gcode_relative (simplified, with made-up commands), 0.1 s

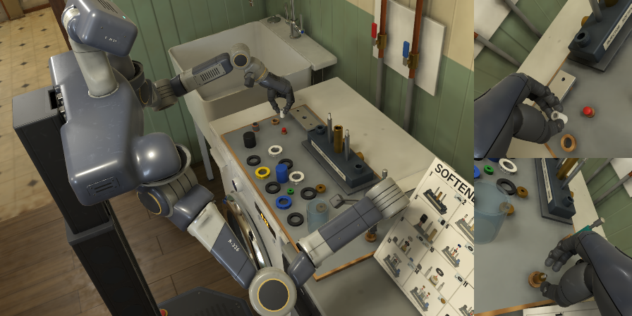R 530 -292 920, 0 0 -100, 51 86 0, 23, tips 15 28 124, 24 66 125, 6 66 125, -10 40 66, -22 39 59. L 555 265 934, 0 0 -100, -90 43 0, 6, tips 15 -36 124, 24 -57 126, 6 -56 125, -10 -41 58, -21 -40 53. Base. Camera 44 -940 1839, 20 74 -64, 92 -37 -15

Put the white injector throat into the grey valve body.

T1 G91 G1 X0.0 Y0.0 Z0.0 A0.0 B0.0 C0.0 S23.1
T2 G91 G1 X8.3 Y-19.9 Z7.1 A0.0 B0.0 C0.0 S0.0
T2 M100 (little) -0.5 -1.0 -0.7
